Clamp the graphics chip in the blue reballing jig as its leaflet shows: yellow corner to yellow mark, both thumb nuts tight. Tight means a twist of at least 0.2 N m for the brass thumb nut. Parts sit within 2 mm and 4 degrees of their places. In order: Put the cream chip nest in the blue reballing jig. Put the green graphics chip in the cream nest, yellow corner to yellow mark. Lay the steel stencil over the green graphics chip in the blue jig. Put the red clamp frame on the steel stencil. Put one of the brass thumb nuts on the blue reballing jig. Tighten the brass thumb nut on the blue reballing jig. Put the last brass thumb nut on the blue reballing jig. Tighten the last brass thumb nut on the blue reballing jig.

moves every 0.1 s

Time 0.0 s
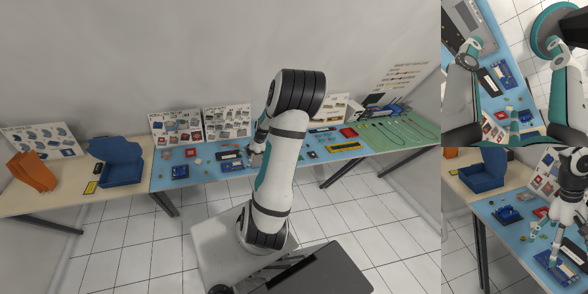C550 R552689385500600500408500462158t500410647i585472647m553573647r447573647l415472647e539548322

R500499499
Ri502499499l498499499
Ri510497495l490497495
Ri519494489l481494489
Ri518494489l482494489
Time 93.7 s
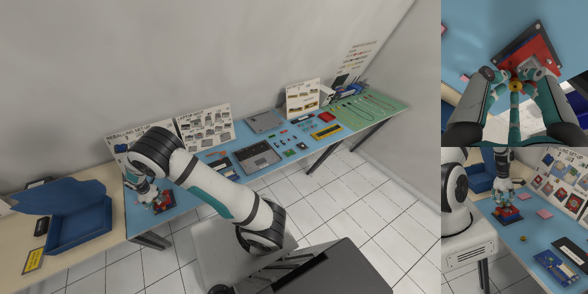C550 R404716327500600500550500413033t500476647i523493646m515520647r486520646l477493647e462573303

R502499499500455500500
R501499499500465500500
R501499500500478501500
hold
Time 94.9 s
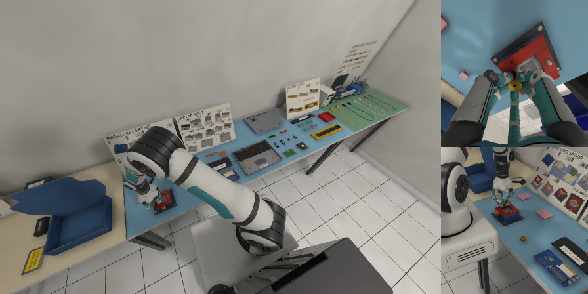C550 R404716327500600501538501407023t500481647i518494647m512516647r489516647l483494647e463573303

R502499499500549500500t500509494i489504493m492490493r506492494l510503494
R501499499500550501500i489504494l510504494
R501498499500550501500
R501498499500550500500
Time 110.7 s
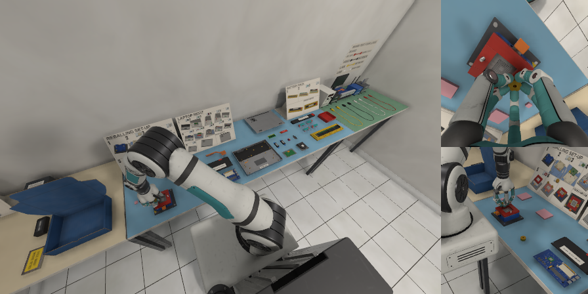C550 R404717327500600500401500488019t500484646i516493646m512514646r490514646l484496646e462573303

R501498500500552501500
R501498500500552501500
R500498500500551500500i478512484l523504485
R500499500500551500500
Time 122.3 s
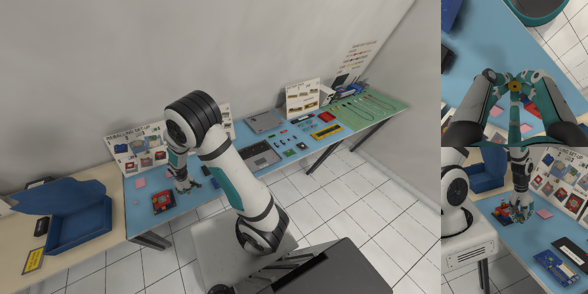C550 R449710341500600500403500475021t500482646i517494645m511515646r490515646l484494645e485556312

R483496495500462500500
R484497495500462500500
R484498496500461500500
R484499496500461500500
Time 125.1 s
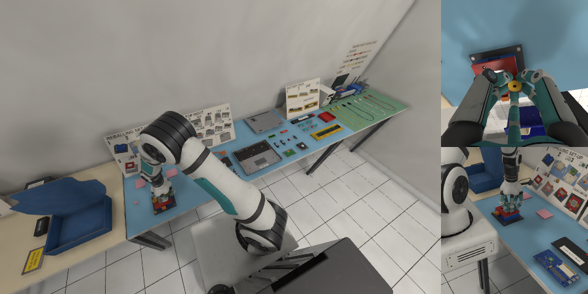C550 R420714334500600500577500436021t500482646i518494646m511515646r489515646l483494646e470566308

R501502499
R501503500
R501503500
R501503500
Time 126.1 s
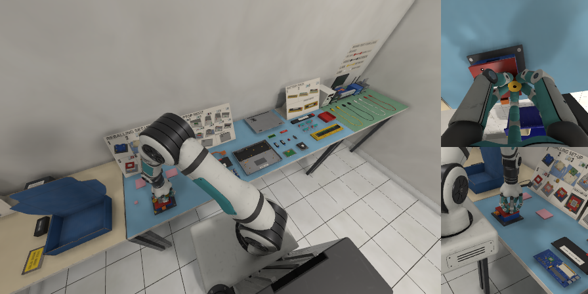C550 R420716334500600500577500436021t500482646i517495645m511515646r489515646l483494646e469568308

R501499500500504500500
R502499500500511500500r507489494
R502499500500522500500
R502499500500533500500
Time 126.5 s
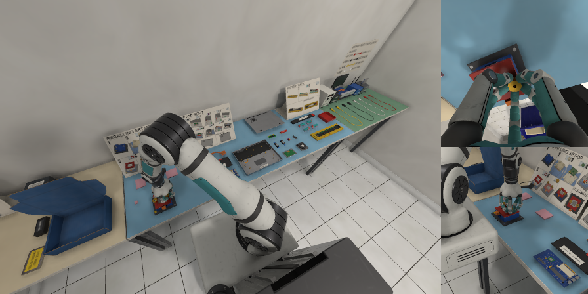C550 R420716334500600500559500419021t500482646i517495646m511515646r490515646l483495646e469568308

R502499500500541500500
R501499500500547500500
R501499500500550500500
R502499500501551500500
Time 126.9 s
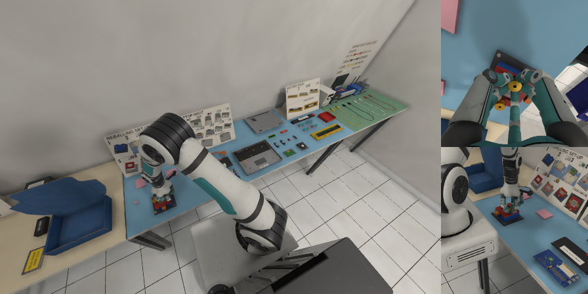C550 R420716334500600500490500401021t500482646i517495646m511515646r490515646l483495645e469568309

R502499500501551500500
R501499500500551500500
R501499500500551500500
R501499500500551500500
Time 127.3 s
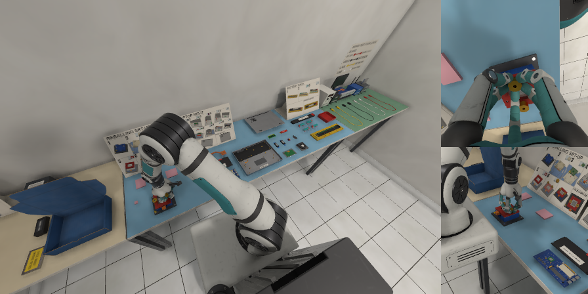C550 R420716334500600500422500437021t500482646i517494646m512515646r490515646l484495645e469568308

R501499499500551501500m493490494r505488493l508501496
R501499500500551501500
R501499500500551500500
R501499500500551500500
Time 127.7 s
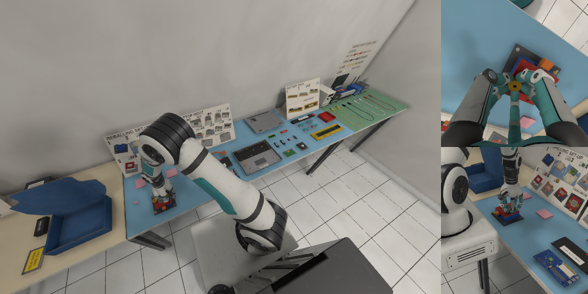C550 R420716334500600500400500501021t500482646i517494646m511515646r490515646l484494645e469568308

R501499500500550500500
R501499500500550500500
R501499500500551500500
R501499500500551500500
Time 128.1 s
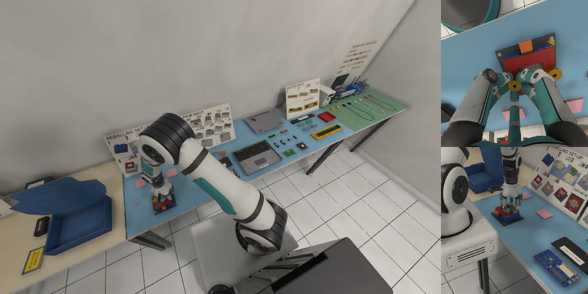C550 R420716334500600500437500578021t500482646i517494646m511515646r490515646l484494645e469568308

R501499500500551500500
R501499500501551500500i492505495m494490494r505489494l507503497
R501499500501551500500
R501499500500551501500
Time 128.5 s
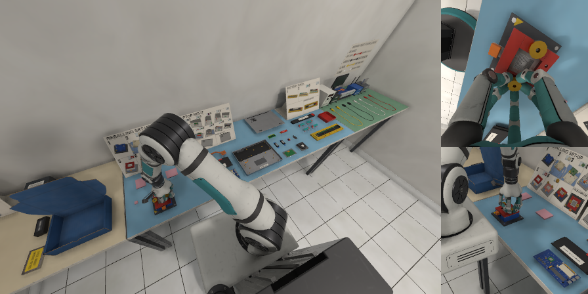C550 R420716334500600500510500599021t500482646i517494645m511514646r489514646l483494646e469568308

R501499500500551501500
R501499500500551500500
R501499500500551500500
R501499500501551500500
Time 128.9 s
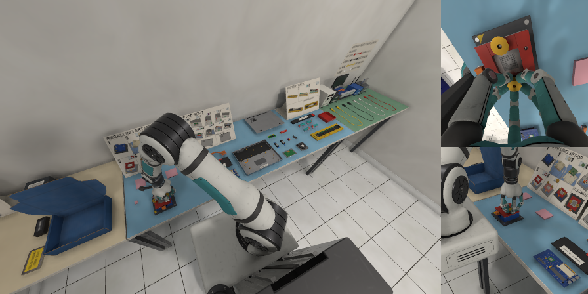C550 R420716334500600500578500563021t500482646i517495645m511515646r489514646l483494646e469568309

R501499500501551500500
R501499500500551500500i493504497m495490495l509503496
R501499500500548500500
R501499500501540500500
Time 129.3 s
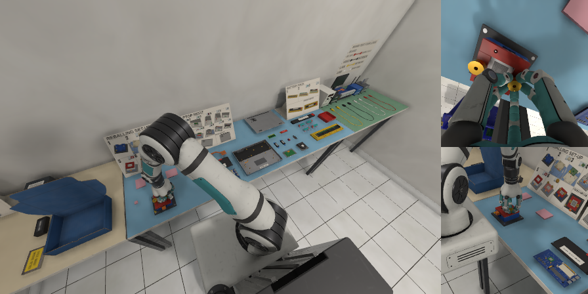C550 R420716334500600500600500493021t500482646i517495646m511515646r489515646l483494646e469568309

R501499500501530500500
R501499500500516501500
R501499500500505501500i492503495m495490494
hold
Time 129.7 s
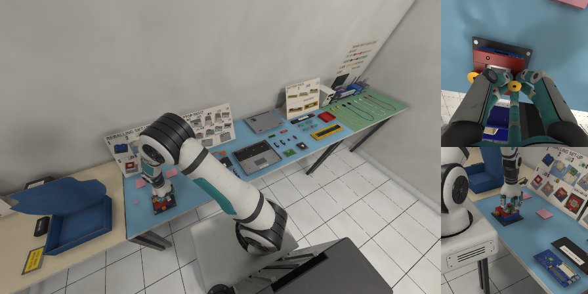C550 R420716334500600500596500472021t500482646i517495646m511515646r489515646l483494646e469568309

hold
R501499500500497500500t500507496i495502497m497493496r504492496l506503497
R501499500500494500500t500502499i498501499m499498499r501498499l502501499
R501499500500489500500t500499500i500500501m501500500r500501500l499500500
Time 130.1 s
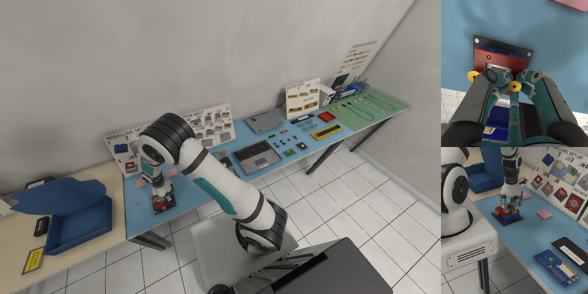C550 R420716334500600500597500477022t500481646i517495646m511516646r488515647l483494646e469568309

R501499500500482500500i501500500m501500500
R501500500501467500500t500499500i501499500m501500500r500501500l499500500
R502500500501454500500t500499500m501500500l499500500
R502499499500449500500t500496500i503498500m502502500r498502500l497500500
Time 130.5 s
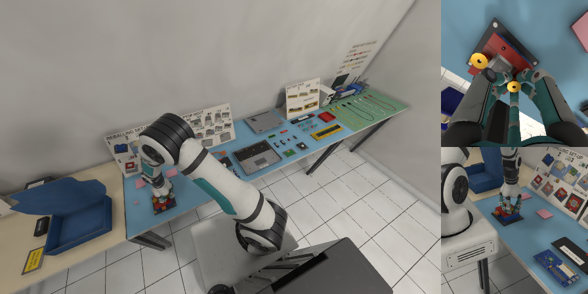C550 R420716334500600500595500532025t500480647i519494646m512516646r488517647l481492647e469568308

R502499499500448500500i503499500m502503500r498503499l497500499
R501499500500448500500
R501499500500449500500i502500500
R501499499500449500500t500499500m501501500l498500500
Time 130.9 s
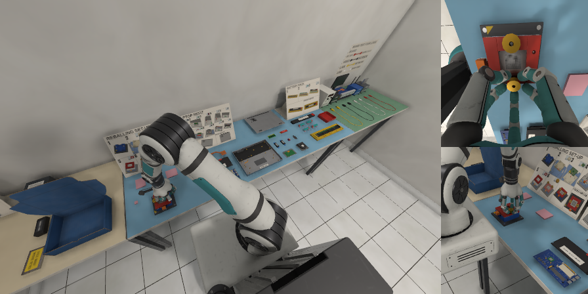C550 R420716335500600500543500590031t500476647i521493646m514519646r486519646l478492646e469568308

R501499499500448500500i502499500
R501499499500448500500i501499501
R501499500500448500500
R502499500500448500500
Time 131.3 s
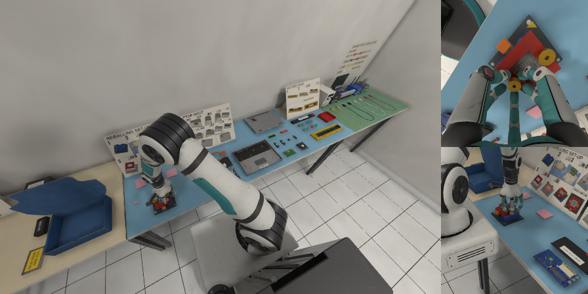C550 R420716334500600500464500593033t500476647i523492647m514519646r486519646l477492646e469568308

R502499500500449500500
R501498499500449500500
R501498499500448500500
R501499499500448500500
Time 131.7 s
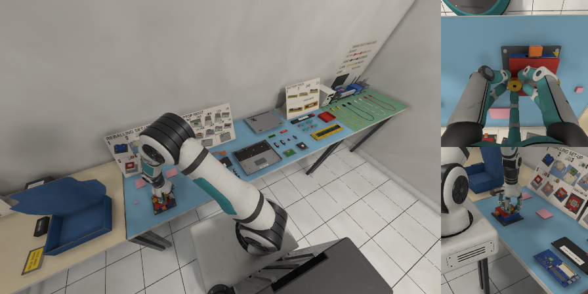C550 R420716334500600500408500540033t500476647i523492647m514519646r486519646l477492646e469568308

R501499500500448500500
R501499500500448500500
R501499500500449500500
R501499499501449500500
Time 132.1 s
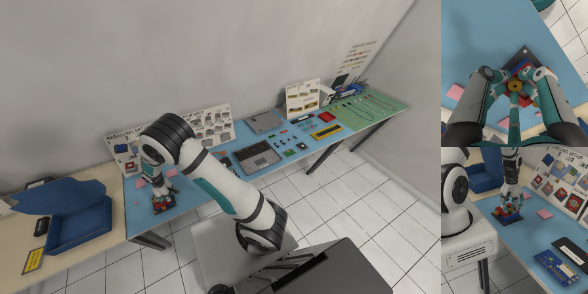C550 R420716335500600500407500462033t500476647i523492647m514519646r486519646l477492646e469568309

R501499499501448500500
R501499499500448500500
R501499500500448500500
R502499500500448500500
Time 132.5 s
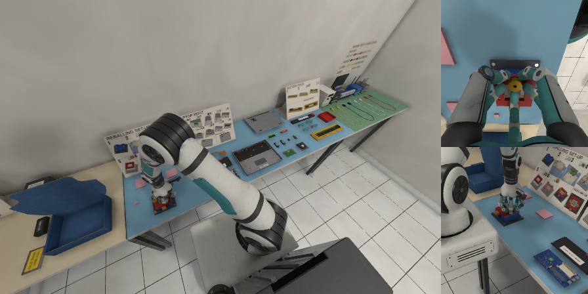C550 R420716334500600500454500411033t500476647i523492647m514519646r486519646l477492646e469568308

R502499499500449500500
R501499499500449500500
R501499500500448500500
R501499500500448500500
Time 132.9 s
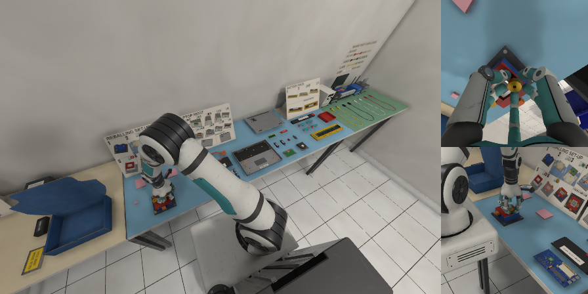C550 R420716334500600500541500409033t500476647i523492647m514519646r486519646l477492646e469568308

R501499500500455500500
R501499499500465500500
R501499499500479500500
R501499499500492501500
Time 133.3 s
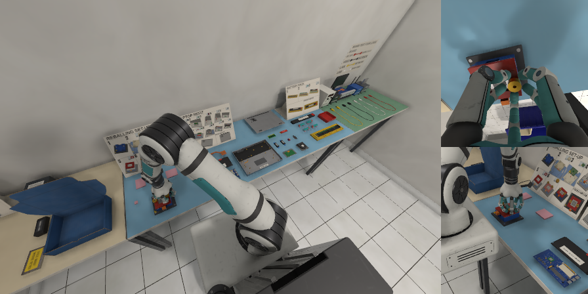C550 R420716334500600500576500435033t500476647i523492647m514519646r486519646l477492646e469568308

hold
hold
R502498500500502500500t500502500i497501500m499498500r501499501l501501501
R502497500500505500500t500505500i495502500m497496500r502497501l504501501
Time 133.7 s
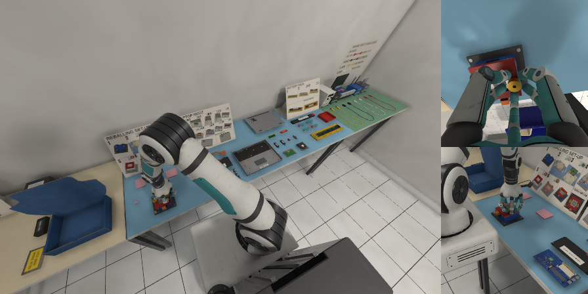C550 R420716334500600500575500434031t500477647i522493647m514519647r486519647l477493647e469568308

R502498500500511500500i495502500r503497500l504501500
R501499499500518500500t500505500i495502500m497496500r504495500l506502500
R501499499500532500500t500501500i498501499m499499500r502498499l502501499
R501499499500545500500t500504498i494502497m496496497r504495497l506502497
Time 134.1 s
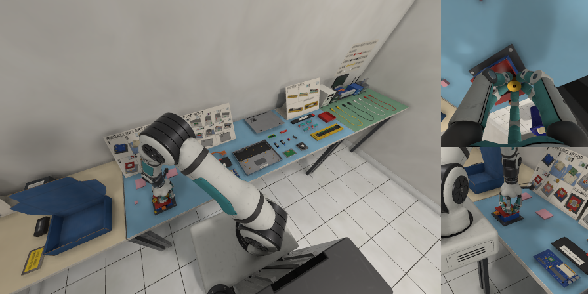C550 R420716334500600500544500410024t500480647i517494647m512516647r489516647l481494647e469567308

R501499500500551500500t500507496i490503494m493492494r505491494l510503494
R501499500500552500500t500508496i489504494m492490494r506490494l511503494
R501498500500552500500t500508496m493491494
R501498500500552500500l510502495
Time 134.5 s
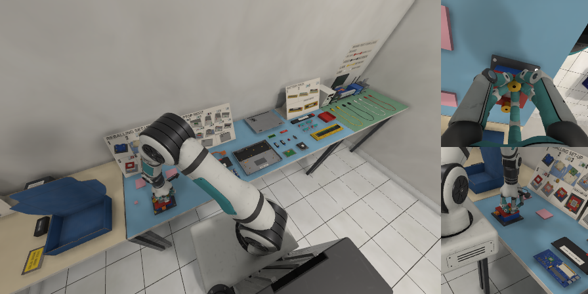C550 R420716334500600500466500406021t500482646i516494646m511515646r490516646l482495646e469568308

R501498500500552500500t500507496r505490494
R501498500501552500500r504490494
R501498500501551500500
R501498500500551500500
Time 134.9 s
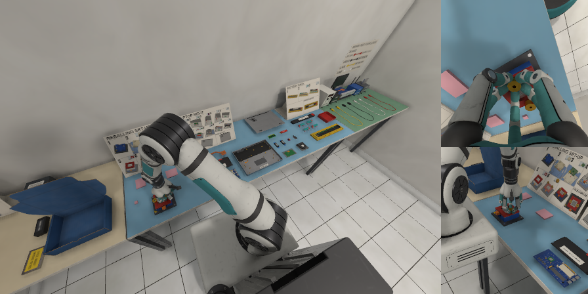C550 R420716334500600500409501458021t500482646i516494646m511515646r490516646l482495646e469568308

R501498501500552500500
R501498501500552500500
R501498500500552501500i491505494r503490495
R501498501501552501500
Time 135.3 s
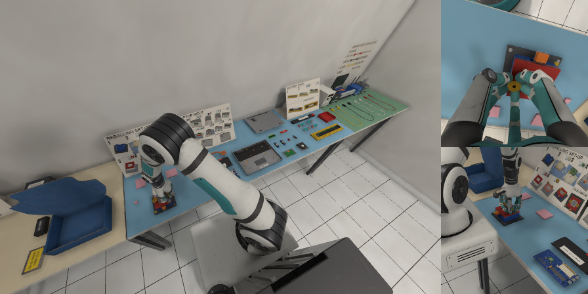C550 R420716334500600500407500536021t500482646i516494646m511514646r490515645l483494646e469568309

R501498501500552500500
R502498500500552500500
R502498500500552500500
R502498500500552500500
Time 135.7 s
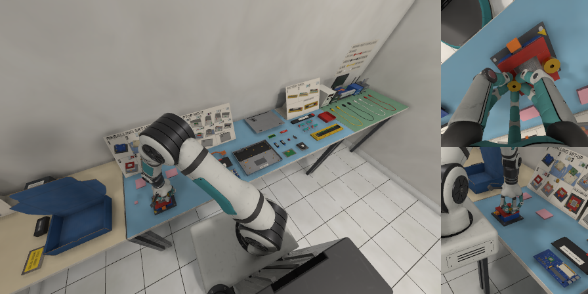C550 R420716334500600500461500592021t500481646i516494646m511514646r490515645l483494646e469568308

R502498500500552500500
R502498500501551500500
R502498500501551500500
R502498500500552500500
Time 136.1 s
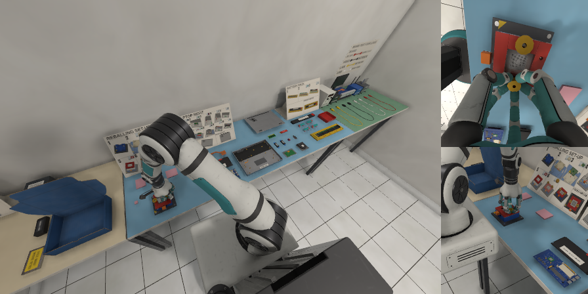C550 R420716334500600500539500592021t500481646i516494646m511514646r490515645l483494646e469568308

R502498500500552500500
R502498500500552500500
R502498500500552500500
R502498500500552500500t500508496i491505496m495491495r503491496
